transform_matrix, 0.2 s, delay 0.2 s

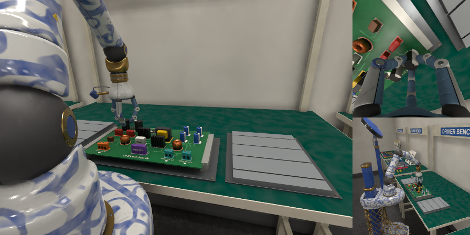R 408 283 64, 0 1 -100, 80 60 0, 22, tips 0 -18 145, 16 10 145, -17 11 145. Base. Camera 10 -267 299, 75 58 -33, 60 -80 -4
matrix: -0.597 0.802 0.001 0.408 0.802 0.597 0.007 0.283 0.005 0.004 -1.000 0.064; gripper: 0.022; thumb: 0.000 -0.018 0.145; index: 0.016 0.010 0.145; middle: -0.017 0.011 0.145
base: 0.000 0.000 0.000

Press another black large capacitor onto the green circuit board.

matrix: -0.597 0.802 0.000 0.408 0.802 0.597 0.003 0.283 0.003 0.002 -1.000 0.065; gripper: 0.016; thumb: 0.000 -0.019 0.145
